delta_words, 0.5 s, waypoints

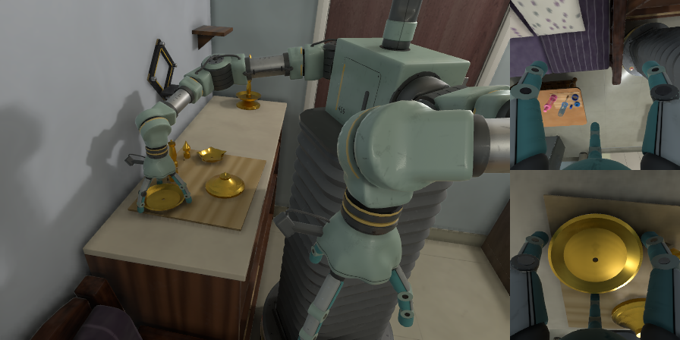R -257 600 781, 0 100 0, 62 0 79, 142, tips 0 -81 147, 70 40 147, -70 40 147. L 134 372 265, 0 100 0, -27 0 96, 142, tips 0 82 147, 71 -41 147, -71 -41 147. Base. Camera 624, 2 53 85, 100 -5 0

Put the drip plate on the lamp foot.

R right 0 close 27t500527505i465480504m535480505 L right 0 tipaway 0 B500500500
